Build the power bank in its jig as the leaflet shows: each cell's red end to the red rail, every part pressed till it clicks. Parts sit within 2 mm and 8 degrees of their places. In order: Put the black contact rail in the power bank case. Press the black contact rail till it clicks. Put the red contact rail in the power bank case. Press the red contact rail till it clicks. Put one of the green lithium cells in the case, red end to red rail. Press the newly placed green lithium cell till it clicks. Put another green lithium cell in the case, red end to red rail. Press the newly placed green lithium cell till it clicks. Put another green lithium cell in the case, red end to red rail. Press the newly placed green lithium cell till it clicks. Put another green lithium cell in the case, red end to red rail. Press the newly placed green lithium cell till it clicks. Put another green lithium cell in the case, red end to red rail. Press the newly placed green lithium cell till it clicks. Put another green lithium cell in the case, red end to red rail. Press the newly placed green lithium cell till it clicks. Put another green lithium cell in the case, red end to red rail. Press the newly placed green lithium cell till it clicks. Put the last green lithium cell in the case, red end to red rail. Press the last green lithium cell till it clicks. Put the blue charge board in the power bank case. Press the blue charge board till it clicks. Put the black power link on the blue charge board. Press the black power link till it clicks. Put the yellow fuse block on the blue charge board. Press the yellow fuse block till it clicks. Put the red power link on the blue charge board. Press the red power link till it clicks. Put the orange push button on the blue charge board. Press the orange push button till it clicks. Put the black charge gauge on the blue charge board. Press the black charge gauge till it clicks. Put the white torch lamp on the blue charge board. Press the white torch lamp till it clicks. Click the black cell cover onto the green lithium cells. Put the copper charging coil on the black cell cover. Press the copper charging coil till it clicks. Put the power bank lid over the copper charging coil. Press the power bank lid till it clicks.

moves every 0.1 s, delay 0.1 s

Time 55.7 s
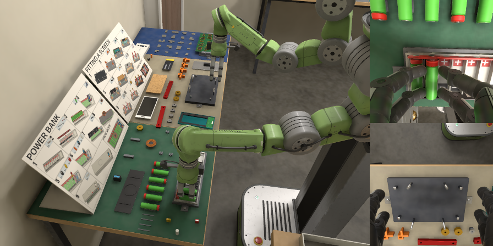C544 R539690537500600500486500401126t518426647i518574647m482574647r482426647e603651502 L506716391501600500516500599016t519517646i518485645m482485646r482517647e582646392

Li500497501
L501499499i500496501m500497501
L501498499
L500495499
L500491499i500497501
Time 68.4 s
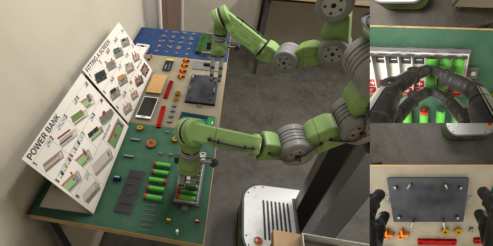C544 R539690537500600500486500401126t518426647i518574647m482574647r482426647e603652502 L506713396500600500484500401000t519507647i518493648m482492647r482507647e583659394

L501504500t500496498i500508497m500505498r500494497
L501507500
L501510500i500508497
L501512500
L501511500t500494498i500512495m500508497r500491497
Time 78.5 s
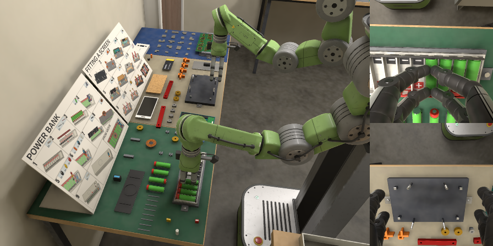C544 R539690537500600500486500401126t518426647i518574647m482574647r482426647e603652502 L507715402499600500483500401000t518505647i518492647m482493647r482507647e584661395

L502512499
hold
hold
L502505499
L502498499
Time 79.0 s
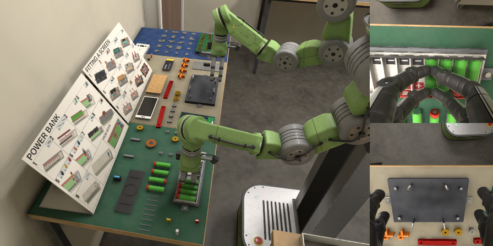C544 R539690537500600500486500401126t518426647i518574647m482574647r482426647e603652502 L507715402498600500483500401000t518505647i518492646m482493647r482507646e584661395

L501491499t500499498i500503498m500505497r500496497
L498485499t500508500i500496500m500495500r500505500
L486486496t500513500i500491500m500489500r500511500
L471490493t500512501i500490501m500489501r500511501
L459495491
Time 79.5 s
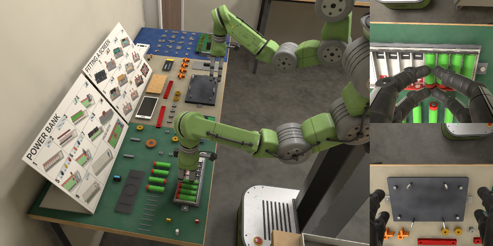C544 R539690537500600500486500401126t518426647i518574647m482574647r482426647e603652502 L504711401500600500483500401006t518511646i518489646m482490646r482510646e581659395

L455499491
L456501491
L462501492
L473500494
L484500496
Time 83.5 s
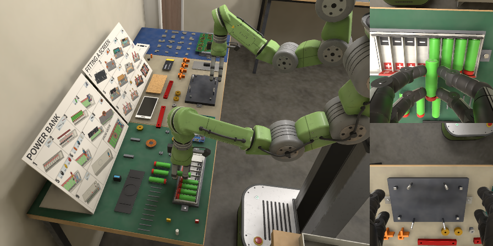C544 R539690537500600500486500401126t518426647i518574647m482574647r482426647e603652502 L502709405499600500483500401013t518514646i518486646m482486646r482514646e577658396

L516507505
L507505502
hold
hold
hold
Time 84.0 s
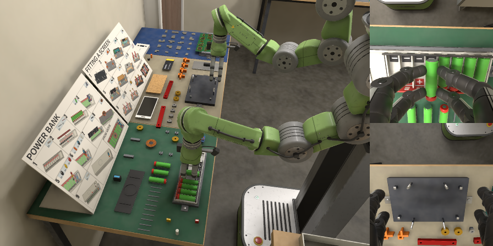C544 R538690537500600500486500401126t518426647i518574647m482574647r482426647e603651502 L508711407500600500483500401013t518514646i518486646m482486646r482514646e584660396

L502504500
L502508500500499500500
L501509500
L500508500
hold
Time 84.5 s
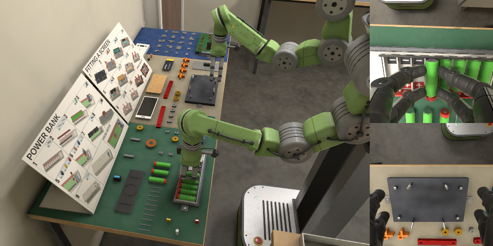C544 R539690537500600500486500401126t518426647i518574647m482574647r482426647e603651502 L508714407500600500484500401013t518514646i518486646m482486646r482514646e584660396

hold
L501501499
hold
Lt500494498i500509497m500510497r500491497
Lt500498499i500503499m500503499r500497499
Lt500501500i500499500m500499500r500501500
Lt500502500r500502500
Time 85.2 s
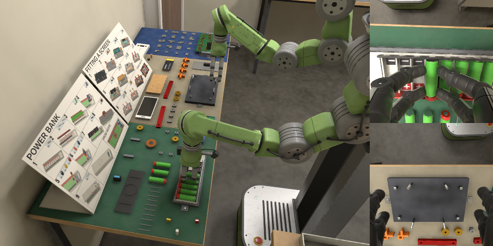C544 R539690537500600500486500401126t518426647i518574647m482574647r482426647e603651502 L508715407500600500484500401013t518514646i518485646m482485647r482514646e584661396

Lt500503500i500499499m500499499r500503500
Li500499499m500499499
Lt500503501i500499500r500503501
Lt500504501m500499500r500504501
hold
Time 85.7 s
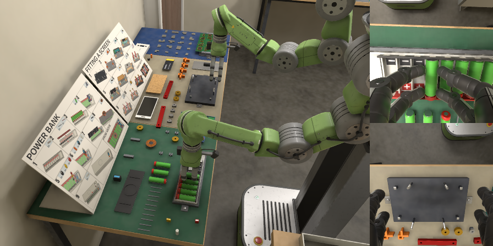C544 R539690537500600500486500401126t518426647i518574647m482574647r482426647e603651502 L508716407500600500484500401016t518515645i518483646m482483646r482515645e584661396

Lr500505501
L501499498t500505501
L501494498t500505502r500505502
L500491498500501500500
L500493499t500502501m500499500
Lt500499500i500499501r500499500
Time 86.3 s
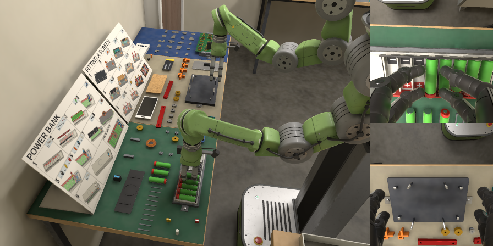C544 R539690537500600500486500401126t518426647i518574647m482574647r482426647e603651502 L508714407500600500484500401021t518520647i518483646m482483646r482520647e584660396

Lm500499501
L501499500t500497500i500502501m500501501r500496500
Lt500495500i500505500m500504501r500494500
Lt500495500i500506500m500505500r500494500
Lt500495500i500506500m500506500r500494500
L501499500t500495500i500506500m500506500r500494500
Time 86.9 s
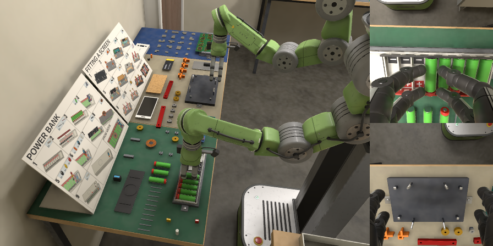C544 R539690537500600500486500401126t518426647i518574647m482574647r482426647e603651502 L508713407500600500483500401013t518515647i518486647m482485647r482515647e584660396

Lt500495500i500506500m500506500r500494500
Lt500495500i500506500m500506500r500493500
Lt500495500i500505500m500506500
L501500499t500499500i500503499m500503499r500497499
L501503499t500495497i500509495m500510495r500490494
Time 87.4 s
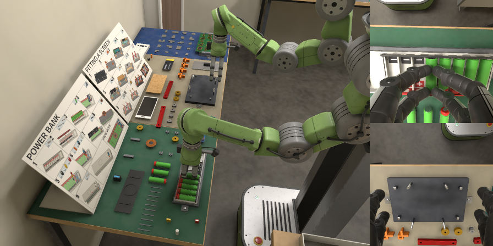C544 R539690537500600500486500401126t518426647i518574647m482574647r482426647e603651502 L508713407500600500483500401000t518508647i518493647m482491647r482508648e584660396

L501507499
L501509499t500498498i500505497m500506497r500493496
L501510499t500498499r500492497
L501511499
L501510499i500505499
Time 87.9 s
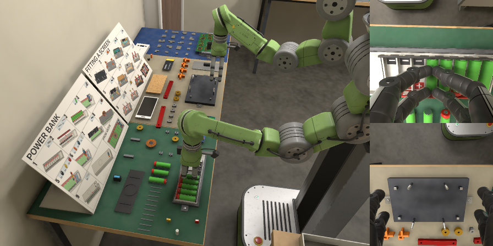C544 R539690537500600500486500401126t518426647i518574647m482574647r482426647e603651502 L508715407500600500483500401000t518507646i518494646m482492647r482509647e584661396

L501511499t500495498i500508497m500509496r500489496
L501512499
hold
hold
L501505498
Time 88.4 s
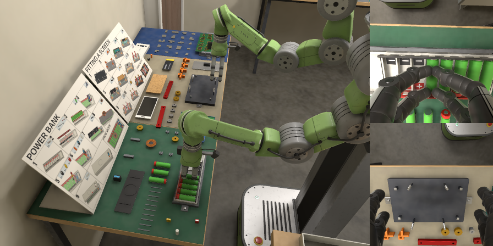C544 R539690537500600500486500401126t518426647i518574647m482574647r482426647e603651502 L508715407499600500484500401000t518507646i518494645m482493646r482509647e584661396

L501497498
L500491499500502499500t500500499i500503499m500504498r500494497
L499486499500507500500t500506500i500494500m500495499r500505499
L496487499500520500500t500510501i500488501m500489501r500511500
L492491499500533500500t500509501i500488501m500489501r500511501
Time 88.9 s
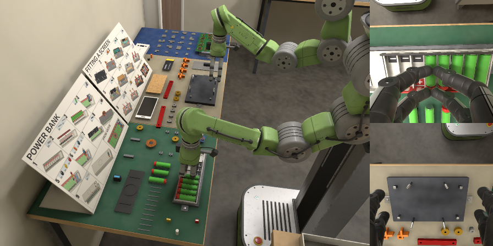C544 R538690537500600500486500401126t518426647i518574647m482574647r482426647e603651502 L507712407500600500479500402000t518509646i518494646m482493646r482507646e583660396

L488495498500541500500
L486498498500544500500
L485499498500545500500t500501500
L485498498500545500500
L486498498500545501500
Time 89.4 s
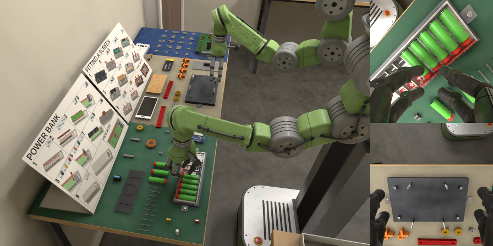C544 R539690537500600500486500401126t518426647i518574647m482574647r482426647e603651502 L501710406501600500418500442020t518518647i518482647m482482647r482518647e577655397

L487499498501545501500
L488500498500545500500
L486500498500545501500
L486500499500545501500
L486500499500545500500
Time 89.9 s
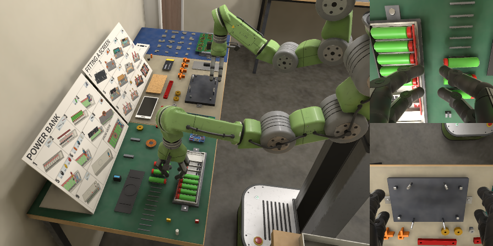C544 R539690537500600500486500401126t518426647i518574647m482574647r482426647e603651502 L492710405500600500405500531020t518518647i518482647m482482647r482518647e569650397

L486499498500546500500
L487499498501545501500
L487500498501545501500
L487500498500545501500
L487500498500543501500
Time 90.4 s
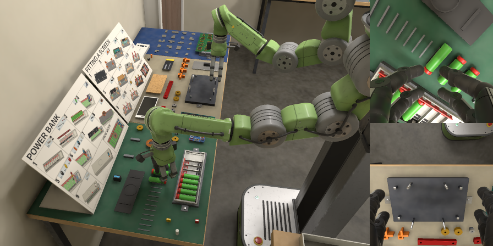C544 R539690537500600500486500401126t518426647i518574647m482574647r482426647e603651502 L484710405500600500461500592020t518518647i518482647m482482647r482518647e561645397

L488500498500539501500
L491500499500530500500
L495500499500519500500
L498500499500509501500
hold
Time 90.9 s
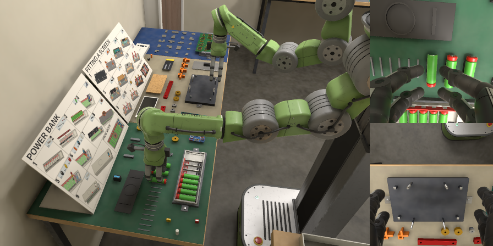C544 R538690537500600500486500401126t518426647i518574647m482574647r482426647e603651502 L478711404500600500516500599020t518518647i518482647m482482647r482518647e555640398

hold
L501499500500500500500
hold
hold
L502505500
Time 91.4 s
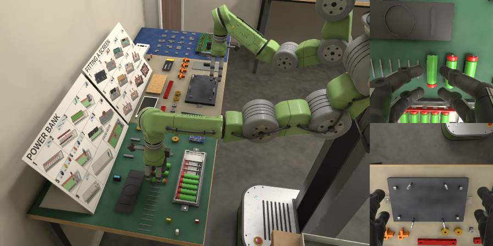C544 R539690537500600500486500401126t518426647i518574647m482574647r482426647e603651502 L478711404500600500517500599020t518518647i518482647m482482647r482518647e555640398

L502511500
L502516500
L501517499
L501514499
L501509500
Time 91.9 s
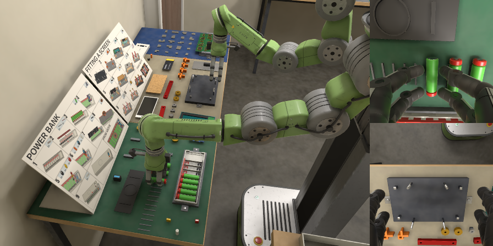C544 R539690537500600500486500401126t518426647i518574647m482574647r482426647e603651502 L479718404500600500517500599020t518518647i518482647m482482647r482518647e555642398

L501504500
Lr500501500
Lr500502500
Lt500497500i500503500m500503500r500498500
Lt500495500i500505500m500505500r500496501
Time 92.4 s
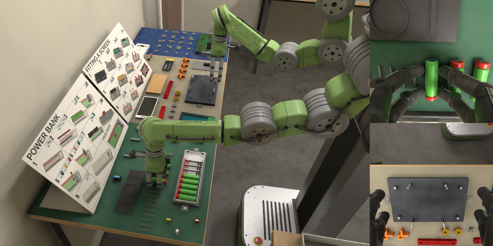C544 R539690537500600500486500401126t518426647i518574647m482574647r482426647e603651502 L479720404500600500517500599020t518518647i518482647m482482647r482516646e554642398

Lt500495500i500505500m500505500
Lt500499500i500501500m500501500r500501500
Lt500497498i500506497m500506497r500495497
Lt500493496i500511495m500511495r500490495
Lt500491496i500514494m500514494r500487494
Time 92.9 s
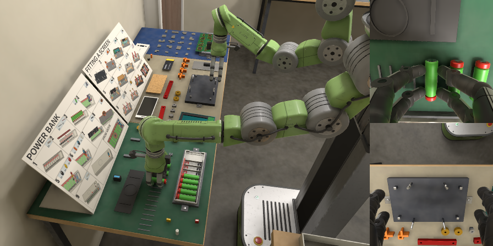C544 R539690537500600500486500401126t518426647i518574647m482574647r482426647e603651502 L479720404500600500517500599014t518515646i518485646m482485647r482515646e554642398

Li500512495r500487495
hold
hold
hold
L501494499
L502487500501498500500
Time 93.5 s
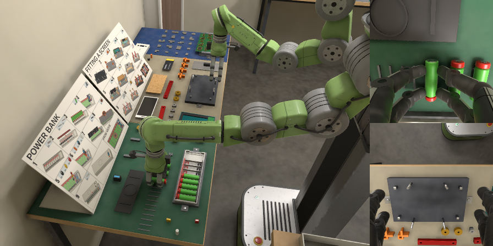C544 R539690537500600500486500401126t518426647i518574647m482574647r482426647e603651502 L479720404500600500517500599013t518514646i518486646m482486646r482514646e554642398

L504480501501490500500
L508478501500479500500
L512482503500467500500e510501501
L516489504500457500500e512504501
L517494504500453499500
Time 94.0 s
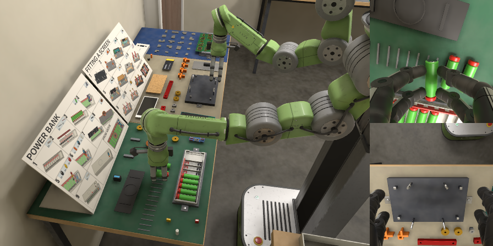C544 R539690537500600500486500401126t518426647i518574647m482574647r482426647e603651502 L481711405499600500487499599013t518514646i518486646m482486646r482514646e559643397

L517497504500452499500
L517498504500452499500
L517499505500452499500
L517499504500452499500
L517499504500452499500
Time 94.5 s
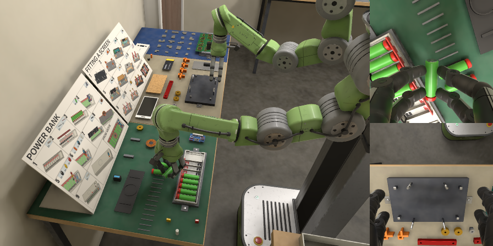C544 R539690537500600500486500401126t518426647i518574647m482574647r482426647e603651502 L490709407500600500414500551013t518514646i518486646m482486646r482514646e567648398

L517499504500452500500
L517500504500453500500
L517500504500452499500
L517500504500452499500
L517500504500452499500
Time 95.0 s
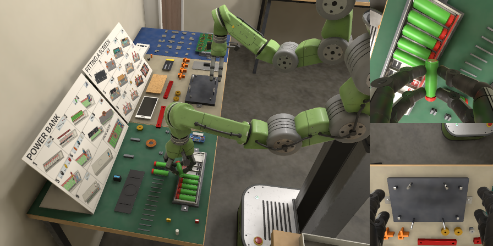C544 R539690537500600500486500401126t518426647i518574647m482574647r482426647e603651502 L499709410500600500406500465013t518514646i518486646m482486646r482514646e575654398

L516501504500453499500
L516501504500454500500
L515502503500457500500
L511503502500469500500
L507506502500481499500
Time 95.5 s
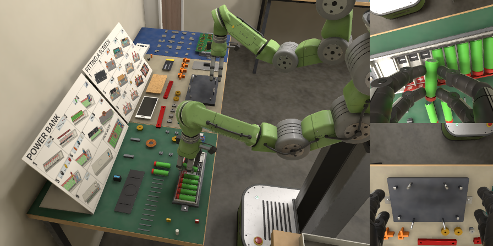C544 R539690537500600500486500401126t518426647i518574647m482574647r482426647e603651502 L507710412499600500459500409013t518514646i518486646m482486646r482514646e583659398

hold
L501501500501498500500
hold
L502499499500500500500
hold
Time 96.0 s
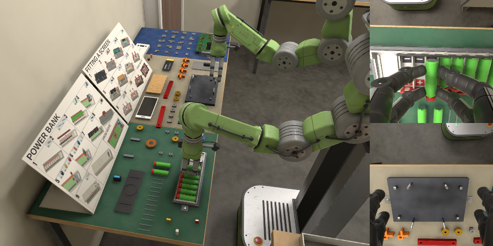C544 R538690537500600500486500401126t518426647i518574647m482574647r482426647e603651502 L509712413500600501483501401013t518514646i518486646m482486646r482514646e584660398

L501499500
L500500500
L500504500
L500507499500499500500
L501509499
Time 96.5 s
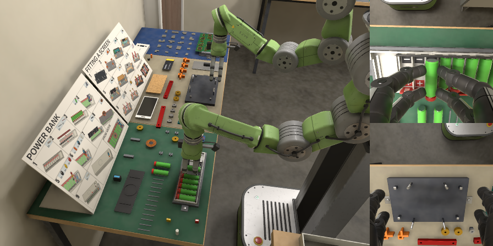C544 R539690537500600500486500401126t518426647i518574647m482574647r482426647e603651502 L509712413500600500483500401013t518514646i518486646m482486646r482514646e584660398

L501508499
L501504500500500501500
hold
hold
L501501499
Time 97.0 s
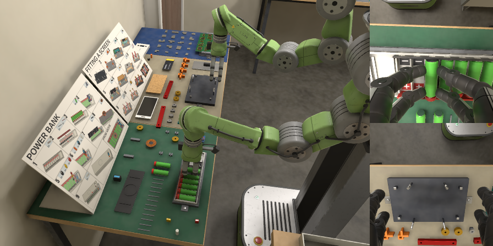C544 R539690537500600500486500401126t518426647i518574647m482574647r482426647e603651502 L509716413500600500484500401013t518514646i518485646m482485646r482514646e585661398

Lt500494498i500509497m500510497r500490497
Lt500498499i500503499m500503499r500497499
Lt500501500i500499500m500499500r500501500
Lt500502500i500499500r500502500
Lt500503500i500499499m500499499r500503500
hold
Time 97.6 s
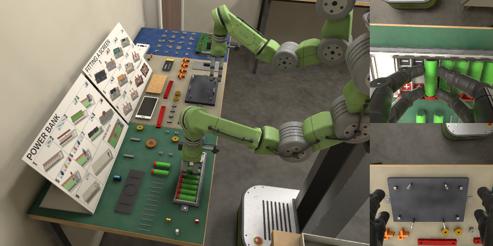C544 R539690537500600500486500401126t518426647i518574647m482574647r482426647e603651502 L509716413499600500484500401015t518514645i518484646m482484647r482514645e585661398

Li500499500m500499500
Lt500503501r500503501
L501498499t500504501r500504501
L501494499
L501491499500501500500t500504501r500504501
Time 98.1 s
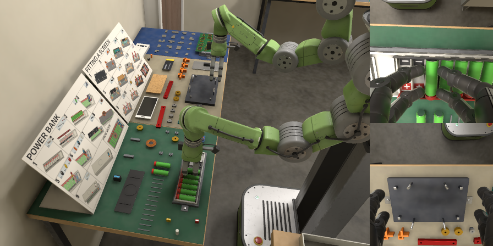C544 R539690537500600500486500401126t518426647i518574647m482574647r482426647e603651502 L509715413499600500484500401018t518516645i518483646m482483646r482516645e585661398

L501493499t500501501m500499500r500501501
Li500499500
hold
Lt500498500i500502500m500502500r500498500
Lt500495500i500504500m500504500r500495500
Lm500504500
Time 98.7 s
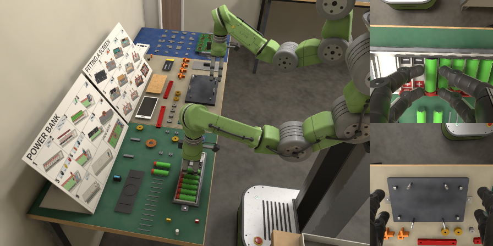C544 R539690537500600500486500401126t518426647i518574647m482574647r482426647e603651502 L509713413500600500483500401019t518517646i518483646m482483646r482517646e585660398

Lt500495500i500504500m500504500r500495500
Lt500495500i500504500m500504500r500495500
Lt500495500m500504500r500495500
Lt500495500i500504500m500504500r500495500
Lt500495500i500504500m500504500r500495500
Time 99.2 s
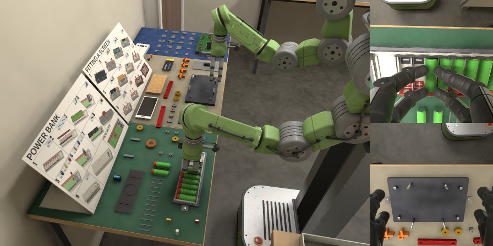C544 R539690537500600500486500401126t518426647i518574647m482574647r482426647e603651502 L509713413500600500483500401005t518509646i518489646m482489646r482510647e584660398

Lt500496500i500504500m500505500r500495500
Lt500497500i500504500m500505500r500496500
Li500504500m500505500r500499500
L501503500t500497499i500504499m500504498r500495498
L501506500t500496498i500505498m500505497r500493497
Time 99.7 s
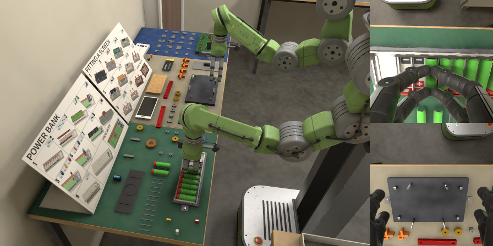C544 R539690537500600500486500401126t518426647i518574647m482574647r482426647e603651502 L509713413500600500483500401000t518505647i518492647m482492647r482507648e584660398

L501508499t500494497i500508496m500508496r500489495
L501511499m500508496
L501512500500500499500
L501511500
L501512499
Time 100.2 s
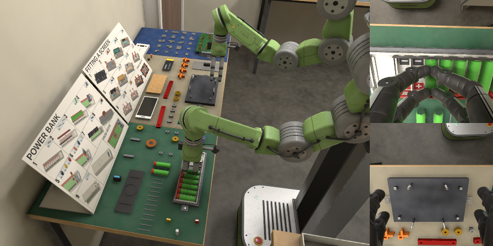C544 R539690537500600500486500401126t518426647i518574647m482574647r482426647e603651502 L509715413499600500483500401000t518505646i518492646m482493646r482507647e584661398

hold
hold
L501505499
L501498499i500507497m500508497r500490496
L501492500t500499499i500503498m500503498r500495497
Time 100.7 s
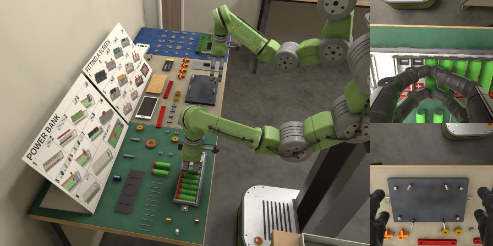C544 R539690537500600500486500401126t518426647i518574647m482574647r482426647e603651502 L509715412499600500483500401000t518504646i518492646m482493646r482507647e584661398

L498486500t500507500i500495500m500495500r500505499
L487486500t500513500i500490500m500489501r500512500
L473489500i500490501
L462495500r500508501
L456499501
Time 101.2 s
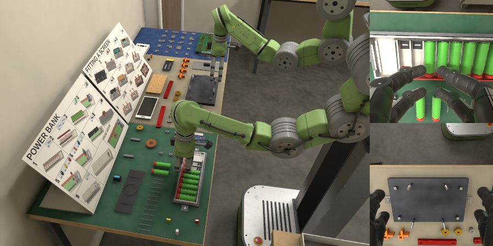C544 R539690537500600500486500401126t518426647i518574647m482574647r482426647e603651502 L501710413500600500483500401017t518517646i518484646m482484646r482516646e578658399

L457501500
L463500500m500499500
L474500500
L485500500
L494500500
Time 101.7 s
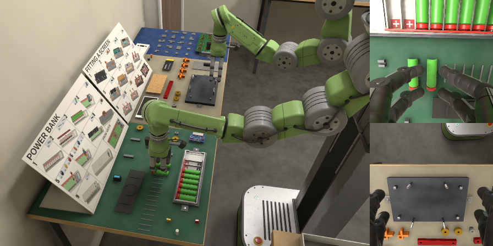C544 R538690537500600500486500401126t518426647i518574647m482574647r482426647e603651502 L481711413501600500483500401020t518518646i518482647m482482647r482517646e558649401

hold
hold
hold
hold
L500505499
L500511499
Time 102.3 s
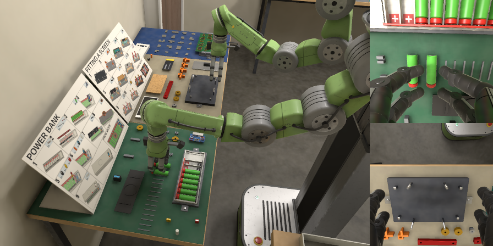C544 R539690537500600500486500401126t518426647i518574647m482574647r482426647e603651502 L480711413500600500483500401020t518518646i518482647m482482647r482517646e556648401

L501516500
L501518500
L501515500
L501510499
L501504499
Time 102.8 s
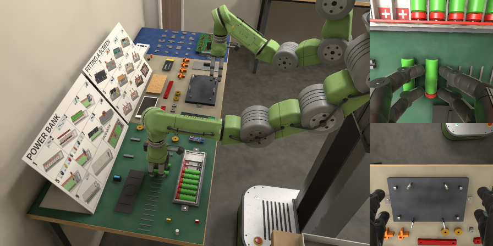C544 R539690537500600500486500401126t518426647i518574647m482574647r482426647e603651502 L480719413501600500483500401020t518518646i518482647m482482647r482517646e556649401

hold
hold
Lt500498500i500502500m500502500r500498500
Lt500496500i500504500m500504500r500495500
Lt500496500
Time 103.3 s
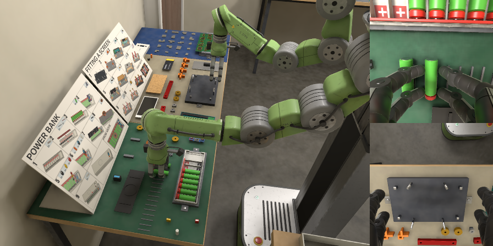C544 R539690537500600500486500401126t518426647i518574647m482574647r482426647e603651502 L480720413500600500483500401018t518517646i518484646m482484646r482517646e556649401

Lt500501500i500499500m500499500r500499500
Lt500497499i500505498m500505498r500495498
Lt500494497i500510496m500510496r500490496
Lt500491496i500513495m500513495r500487494
Lt500492497
